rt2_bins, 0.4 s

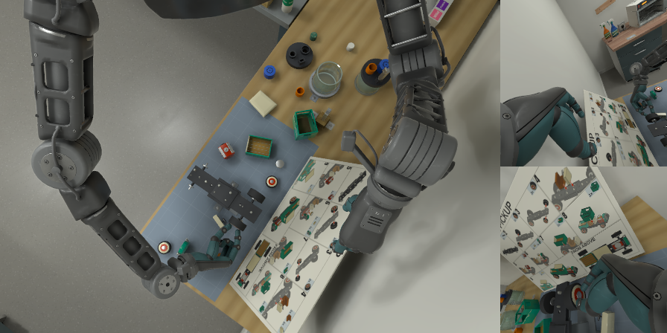R 492 -144 91, -70 65 -30, 69 52 -49, 6, tips 14 33 123, 15 63 125, 7 44 73, -10 40 65. L 540 65 408, 0 0 -100, -82 57 0, 35, tips 15 -12 124, 15 -81 125, 7 -44 74, -10 -40 66. Base. Camera 492 -100 1040, -16 5 -99, 28 96 1

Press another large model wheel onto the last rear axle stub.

0 136 119 131 126 127 126 255 128 119 130 128 136 130 128 128 128 128 128 128 128 128 128 128 128 128 161 128 128 128 128 128 128 128 128 128 128 128 128 128 128 128
